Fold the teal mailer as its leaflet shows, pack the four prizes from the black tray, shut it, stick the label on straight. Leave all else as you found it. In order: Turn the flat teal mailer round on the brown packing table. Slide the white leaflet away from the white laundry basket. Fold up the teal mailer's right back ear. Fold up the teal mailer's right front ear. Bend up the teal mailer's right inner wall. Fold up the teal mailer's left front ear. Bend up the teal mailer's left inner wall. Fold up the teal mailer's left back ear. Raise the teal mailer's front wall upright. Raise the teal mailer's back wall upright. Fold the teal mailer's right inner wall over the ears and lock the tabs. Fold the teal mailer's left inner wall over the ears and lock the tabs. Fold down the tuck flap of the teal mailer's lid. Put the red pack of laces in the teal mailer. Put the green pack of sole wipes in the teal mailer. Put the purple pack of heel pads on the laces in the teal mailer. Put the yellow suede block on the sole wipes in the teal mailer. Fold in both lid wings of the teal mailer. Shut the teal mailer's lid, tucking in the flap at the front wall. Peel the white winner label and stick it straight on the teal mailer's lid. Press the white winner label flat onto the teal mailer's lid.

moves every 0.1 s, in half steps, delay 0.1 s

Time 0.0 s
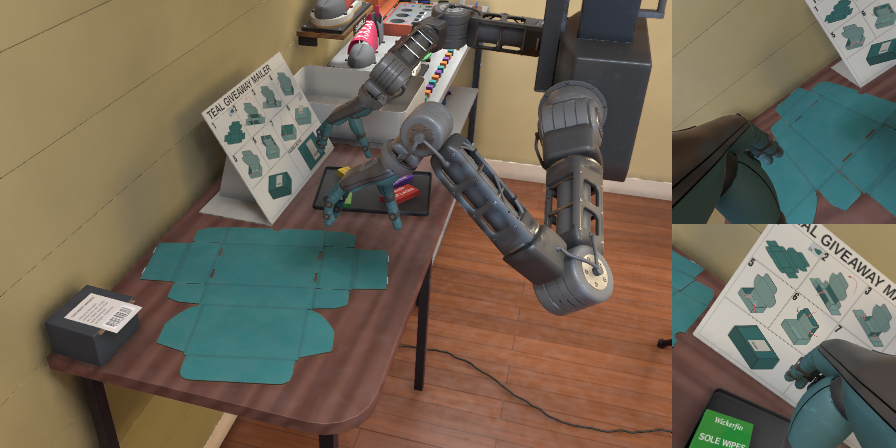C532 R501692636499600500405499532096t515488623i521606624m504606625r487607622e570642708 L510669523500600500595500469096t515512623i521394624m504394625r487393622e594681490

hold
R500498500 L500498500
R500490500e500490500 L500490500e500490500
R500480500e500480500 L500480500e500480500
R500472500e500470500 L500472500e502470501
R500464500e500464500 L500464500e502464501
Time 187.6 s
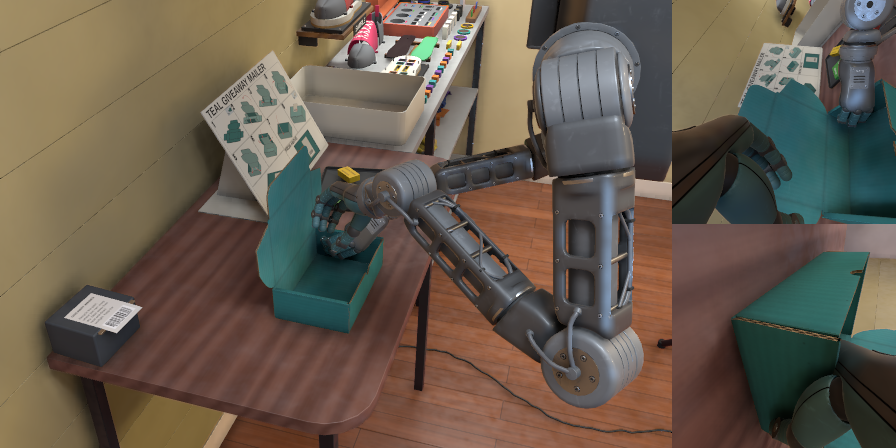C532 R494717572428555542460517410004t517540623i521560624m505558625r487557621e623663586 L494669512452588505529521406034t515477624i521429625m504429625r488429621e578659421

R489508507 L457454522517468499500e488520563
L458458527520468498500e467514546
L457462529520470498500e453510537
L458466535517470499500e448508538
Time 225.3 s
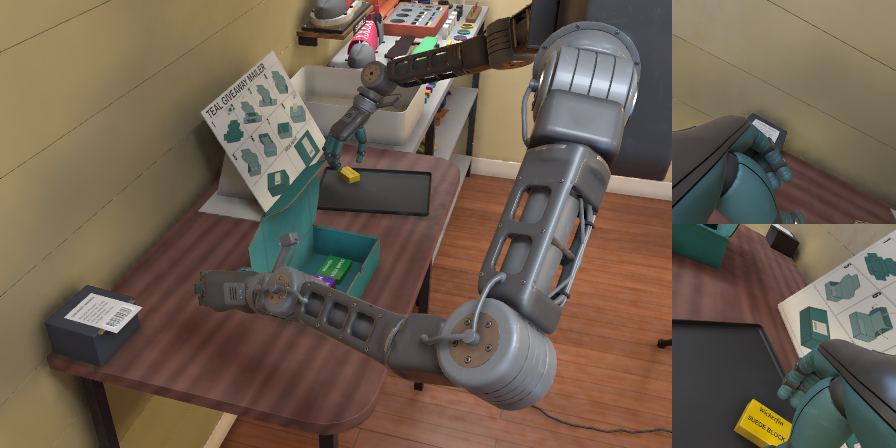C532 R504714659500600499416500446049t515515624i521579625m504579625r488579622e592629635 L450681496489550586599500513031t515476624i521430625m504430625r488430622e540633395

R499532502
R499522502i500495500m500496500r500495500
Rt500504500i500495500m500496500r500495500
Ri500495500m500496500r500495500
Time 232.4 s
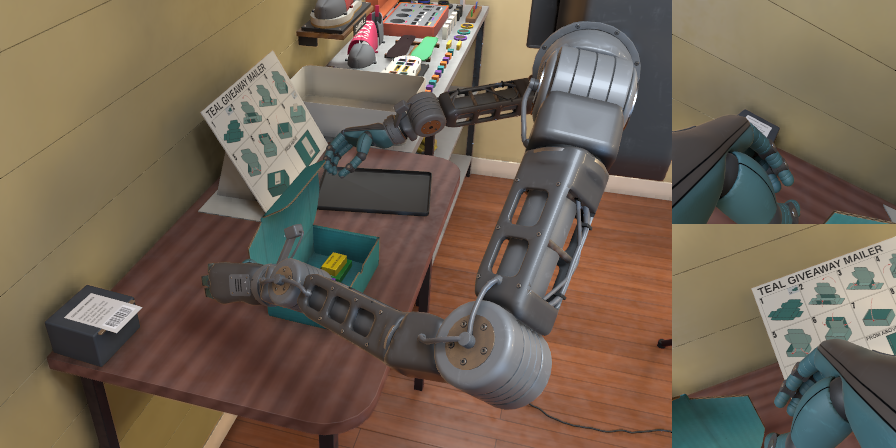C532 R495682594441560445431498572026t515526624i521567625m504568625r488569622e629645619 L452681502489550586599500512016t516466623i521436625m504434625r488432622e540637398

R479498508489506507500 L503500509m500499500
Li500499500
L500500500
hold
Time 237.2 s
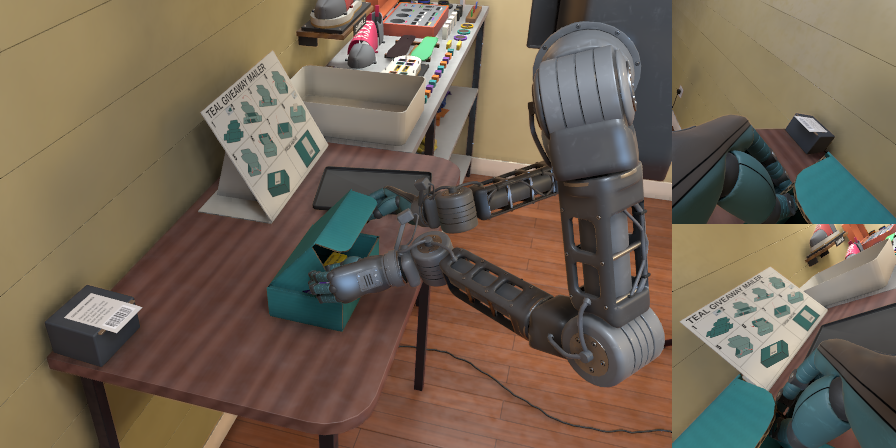C532 R506695566409542496496501600002t516538624i521556625m504554625r488554620e633661576 L487694516435542563570501572000t515460623i518446625m504447625r488448620e588661431

Rt499490500i500509500m500511500r500508501
Rt499492500i499509500m500509500r500508501
Ri499508500m500505500
R501500503i499502500
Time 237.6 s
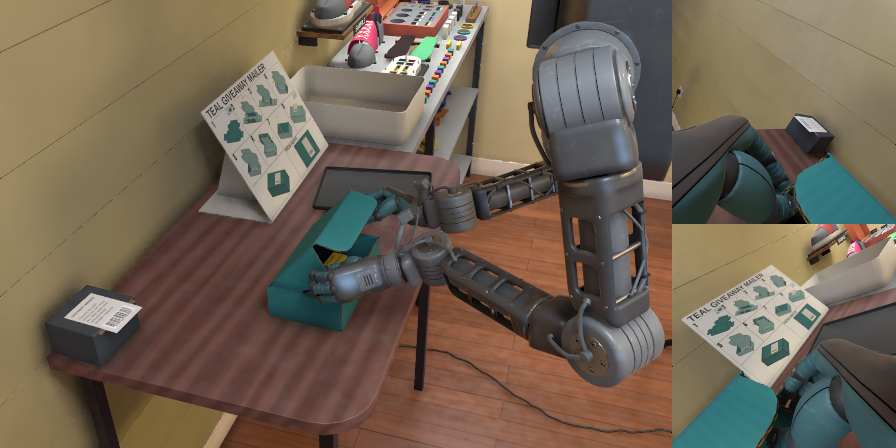C532 R506695565409542495495501600020t515530624i521566625m504564625r488563621e633661577 L487694516435542563570501572000t515461624i518446625m504447625r488448620e588661431

R535502496i500498500r499501501 Lt500483493m500505498
R573504489t500495501i500501500m500504500r499505501
R579500516502492492500t500488501i500509500m500512500r500512500
R555492553503480484500i500510500r500511500
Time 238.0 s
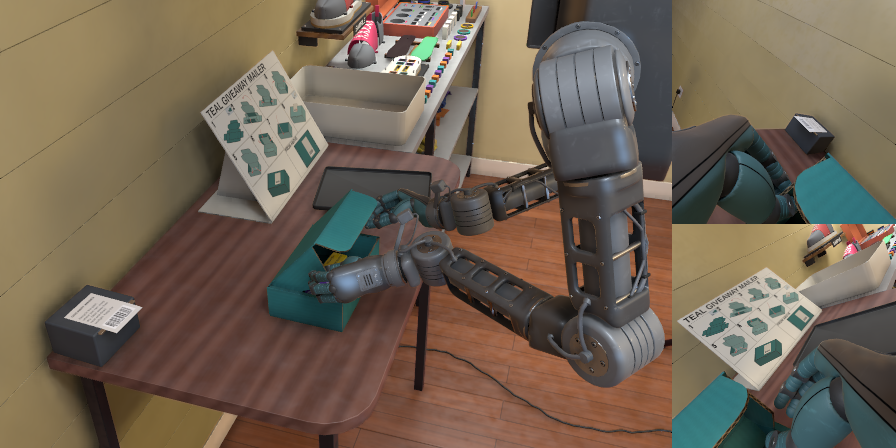C532 R516696564410543494494501600025t515527624i521567625m504567625r487567622e639659577 L487694515435542563570501572000t514461623i518446625m504447625r488448620e588661431

R525480567503474478500t500493500e534460597
R503470556502472475500e508466595
R486464544504474474500e489470589
R481462540504474474500e474472588
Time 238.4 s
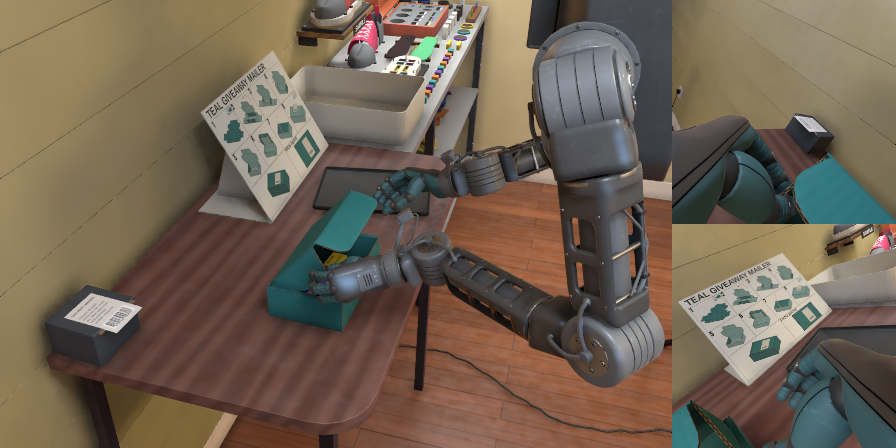C532 R521692576421558479475502597044t515518625i521576625m504577625r487576622e647651595 L487694516435542563570501572000t514461623i517446625m504447625r488448620e588661431

R475462534502474473500e460472586
R469462526502472473500
R462464513502472473500 Lt500483493i502517492m501504498
R458466506504474474500
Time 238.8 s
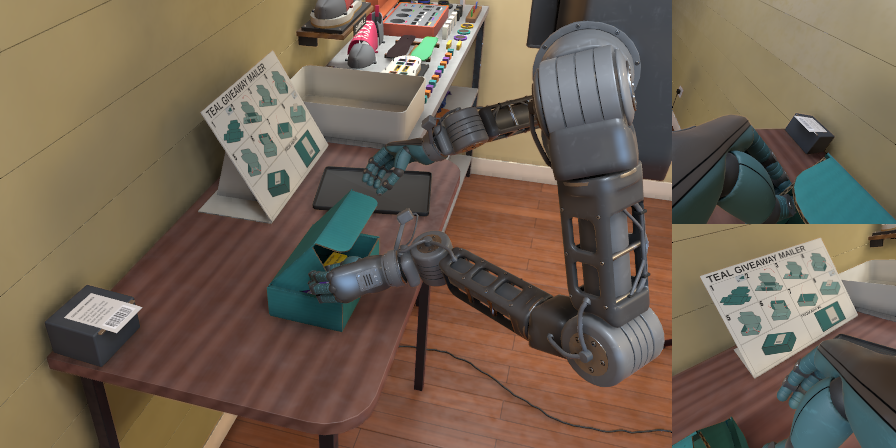C532 R516684582439572466457506590044t515518625i521576625m504577625r487576622e639645614 L487694516435542563570501572000t514461623i517446625m504447625r488448620e588661431

R457468497504474474500
R457472491502474473500
R456476486502472473500
R456478480502472473500
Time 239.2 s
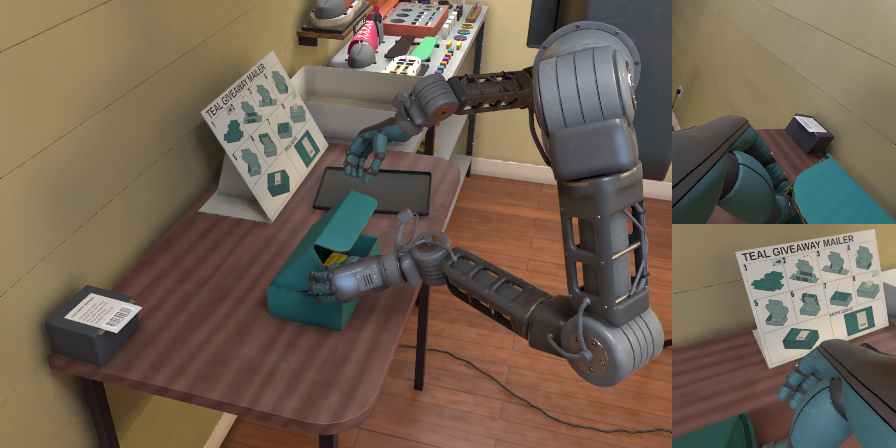C532 R507678581462583458443514581044t515518625i521576625m504577625r487576622e623644623 L487694516435542563570501572000t514461623i517447625m504447625r488448620e588661431

R460482475502474473500
R462486469502474473500
R463490463502474473500
R466494460504474474500
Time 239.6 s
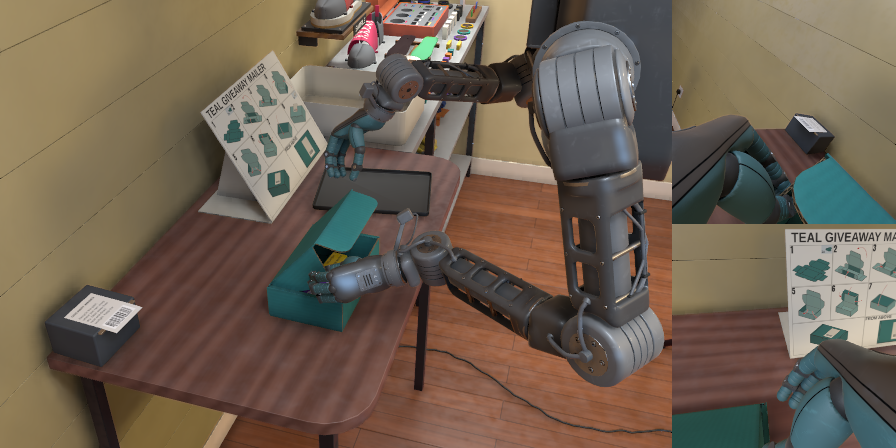C532 R499675575488588454432526568044t515518625i521576625m504577625r487576622e604645623 L487694516435542563570501572000t514461623i517447625m504447625r488448620e588661431

R471500459504472474500
R473502458502472473500
R474504456502474473500
R474506456503474476500
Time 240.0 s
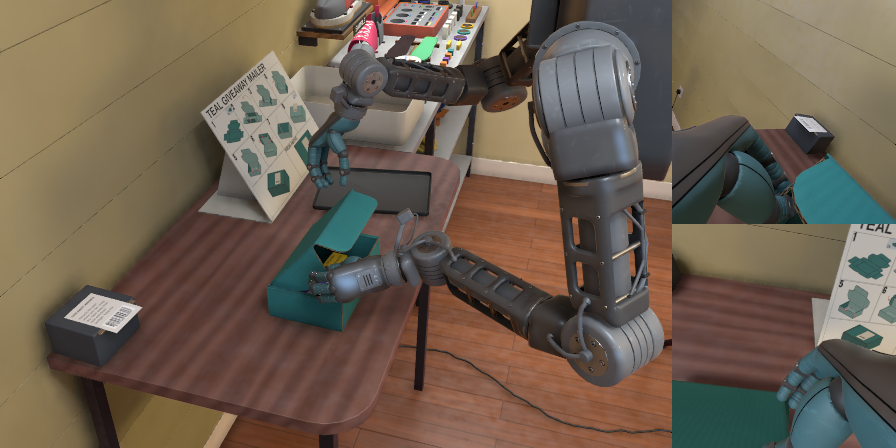C532 R493674565515589456426540554044t515518625i521576625m504577625r487576622e585645617 L487694516435542563570501572000t514461623i517447625m504447625r488448620e588661431

R473510458503474476500
R473512458504474474500
R476516457502474473500
R477520459502474475500
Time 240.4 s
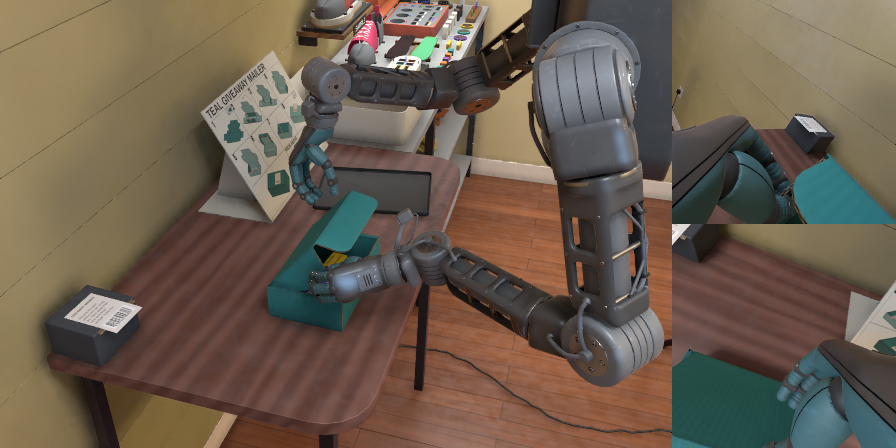C532 R489677556541584464425553540044t515518625i521576625m504577625r487576622e568643609 L487694516435542563570501572000t514461623i517447625m504447625r488448620e588661431

R479528462503474476500e437472455 Lt499483493m500504498
R480532464503474476500e437462461
R488532477503484484500e457468476
R496530492e485486495
